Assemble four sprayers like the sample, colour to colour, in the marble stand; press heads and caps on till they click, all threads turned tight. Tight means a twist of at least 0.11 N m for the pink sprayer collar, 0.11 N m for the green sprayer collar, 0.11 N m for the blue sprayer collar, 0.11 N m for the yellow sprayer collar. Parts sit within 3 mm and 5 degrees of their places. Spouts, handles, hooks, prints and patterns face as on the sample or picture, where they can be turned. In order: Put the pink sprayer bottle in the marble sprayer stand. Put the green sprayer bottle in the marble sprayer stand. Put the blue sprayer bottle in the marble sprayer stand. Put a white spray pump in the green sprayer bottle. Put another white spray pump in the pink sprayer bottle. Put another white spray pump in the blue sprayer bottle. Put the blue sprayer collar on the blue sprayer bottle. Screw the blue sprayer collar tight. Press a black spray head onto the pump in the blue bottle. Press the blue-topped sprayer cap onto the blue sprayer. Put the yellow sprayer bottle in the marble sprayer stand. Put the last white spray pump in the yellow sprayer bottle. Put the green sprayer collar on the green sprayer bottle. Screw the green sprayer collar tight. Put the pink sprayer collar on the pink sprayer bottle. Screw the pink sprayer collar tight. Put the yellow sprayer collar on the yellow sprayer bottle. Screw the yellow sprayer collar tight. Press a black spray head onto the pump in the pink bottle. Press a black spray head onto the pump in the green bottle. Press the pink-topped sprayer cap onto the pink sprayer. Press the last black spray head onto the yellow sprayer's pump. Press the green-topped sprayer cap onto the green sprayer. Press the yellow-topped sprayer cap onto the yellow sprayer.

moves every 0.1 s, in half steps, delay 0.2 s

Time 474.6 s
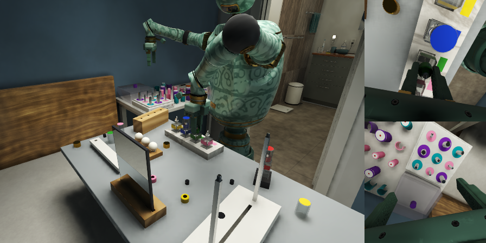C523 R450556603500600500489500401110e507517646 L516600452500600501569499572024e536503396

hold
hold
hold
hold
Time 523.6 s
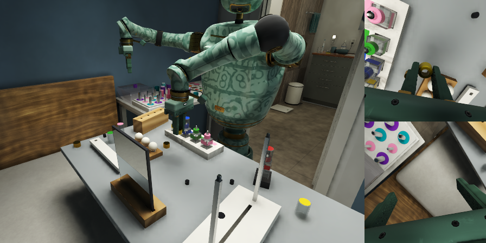C523 R427556547500600500529500404110e463518608 L497589436500600499448499414024e552498409

L492484605502438500500
L491490603502436500500
L491496597502434502500
L492506575500442502500e469496556
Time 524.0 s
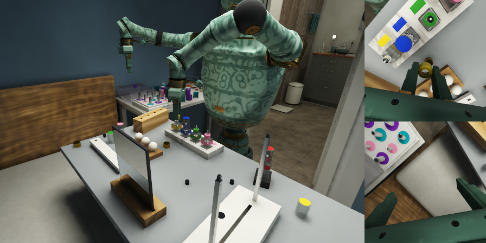C523 R427556547500600500529500404110e463518608 L495585460500600500492500400024e542489425

L495516548502452500500e477516527
L499518522502470500500e488520505
L500516506500488502500e494518496
hold
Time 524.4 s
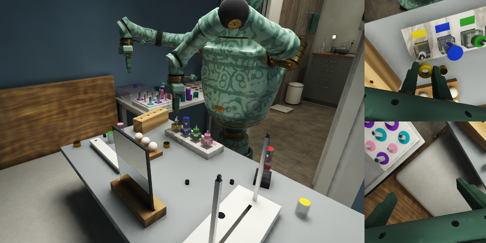C523 R427556547500600500529500404110e463517609 L494587473500600500530500405024e537490433

hold
hold
hold
L508508504
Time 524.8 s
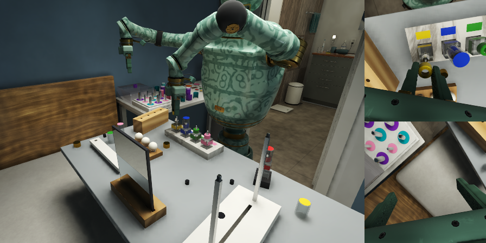C523 R427556547500600500529500404110e463518609 L494589474500600500535500406024e536492433

L512516507
L508522506e494522494
L504526502e493534486
L502526500e495528490
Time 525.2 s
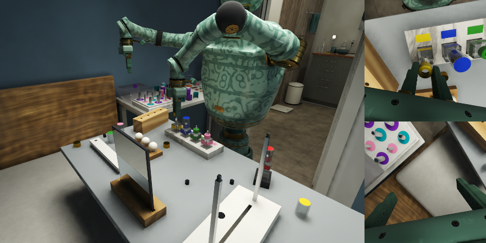C523 R427556547500600500529500404110e463517609 L495592475500600500535500406024e535494433

L500520500
L500514500
L502510500
L502508500
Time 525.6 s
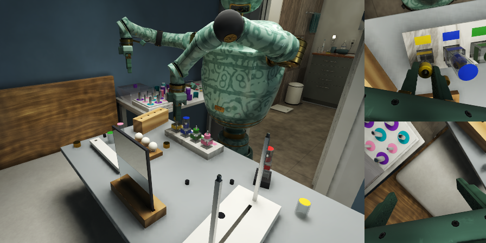C523 R427556547500600500529500404110e463517609 L495597475500600500535500406024e534498432

L500508500
hold
L500502500
hold
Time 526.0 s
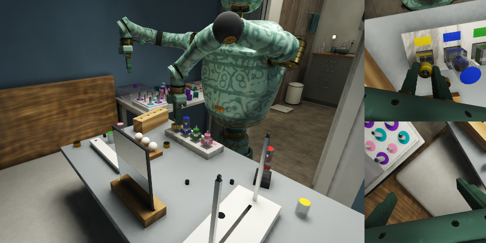C523 R427556547500600500529500404110e463517609 L495598475500600500535500406024e534500432

hold
L500502500500546500500
L502502500500592500500
L502502498500608500500
L500502500500610500500
L500502500500612500500
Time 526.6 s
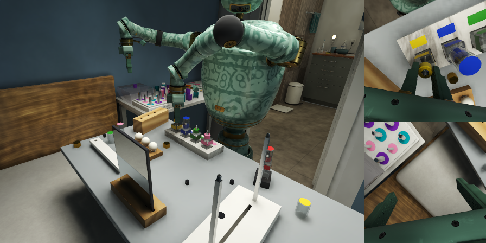C523 R427556547500600500529500404110e463517609 L495598475500600500502500400024e534503429

L500502500500612500500
L500502500500610500500
L500502500500610500500
L502502500500610500500
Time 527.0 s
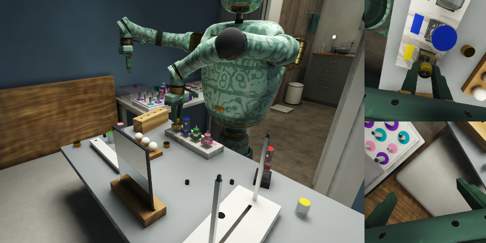C523 R427556547500600500529500404110e463517609 L495598475500600500420500440024e536513423

L502502500500610500500e505528490
L500502500500610500500
L500502500500610500500
L500502500500610500500
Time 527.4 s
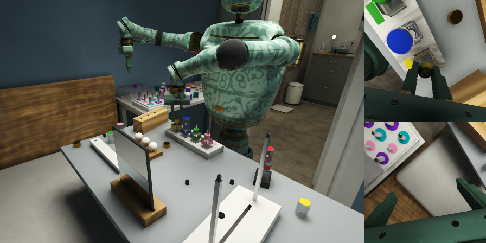C523 R427556547500600500529500404110e463518609 L495598475500600501402500519024e537520421

L500502500500610500500
L500502500500610500500
L500502500500610502500
L500502500500610502500
